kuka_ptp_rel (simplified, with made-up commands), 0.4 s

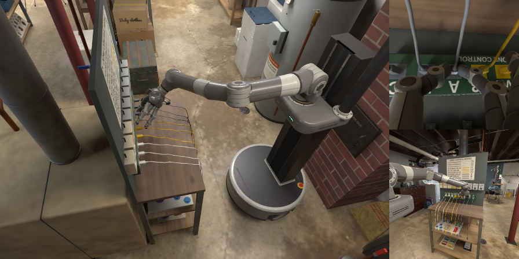R joints -7 85 -69 74 -30 -70 26, 849 -302 914, 74 2 -67, 3 100 6, 8, tips 0 -16 175, 30 95 176, 0 15 178, -30 94 176. Torso joints 816. Base. Camera 893 680 1919, -23 -59 -77, -95 32 3

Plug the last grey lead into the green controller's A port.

PTP_REL {A1 -0.41, A2 -0.34, A3 0.14, A4 1.17, A5 0.32, A6 -0.42, A7 -0.57}
GRIP(0.0)
SET_thumb({thumb_x 0.0, thumb_y 1.9, thumb_z -1.2})
SET_index({index_x 0.0, index_y -1.1, index_z 0.1})
SET_middle({middle_x 0.0, middle_y -3.3, middle_z -2.1})
